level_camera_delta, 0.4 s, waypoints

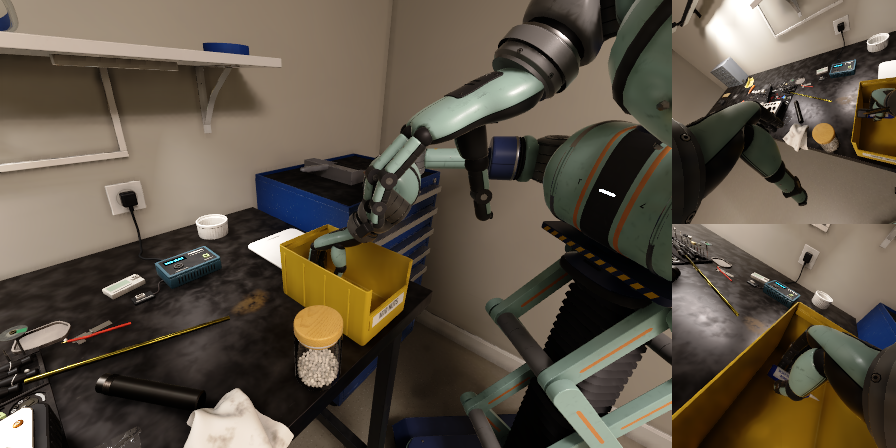R -13 386 541, -10 98 -15, -84 0 54, 15, tips 15 31 124, 21 62 125, 4 61 125, -12 60 122. L 102 118 300, 0 100 0, 100 0 5, 96, tips 15 12 123, 21 -106 124, 4 -106 125, -13 -107 122. Camera 1286, 1 42 91, 100 -3 0

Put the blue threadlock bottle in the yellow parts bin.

R500529500500500500485t501511497i500491497m500498499r500500499 L500500500500500500500
